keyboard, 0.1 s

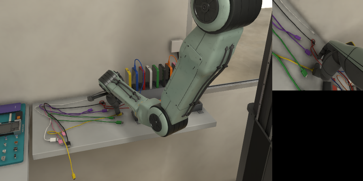R -91 756 1231, 24 96 11, -18 -7 98, 7, tips 22 37 129, 24 76 130, 8 52 90, -14 48 79. Camera 1612, 0 47 88, 100 1 0

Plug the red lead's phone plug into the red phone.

> x3 thumb 0 1 0 index 0 -2 0
